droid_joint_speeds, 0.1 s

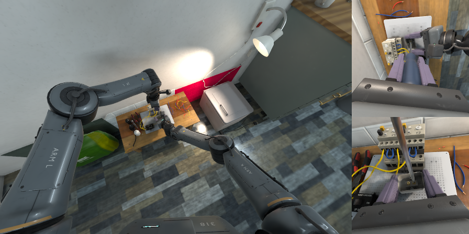R joints 47 -3 -108 42 10 -23 -97, 588 116 326, 70 41 -58, 50 -86 0, 55. L joints 91 7 -127 60 -58 18 -117, 591 109 486, 0 0 -100, -100 -8 0, 30. Torso joints 151. Base. Head -2 67. Camera 218 -2 1180, 39 -1 -92, -4 -100 0

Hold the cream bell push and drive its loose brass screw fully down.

[-0.06, -0.08, -0.02, -0.19, 0.03, 0.10, 0.01, 0.52, 0.13, 0.10, 0.05, 0.21, -0.07, -0.02, 0.04, 1.00, 0.000, 0.000, 0.000, 0.00, 0.00, 0.00]
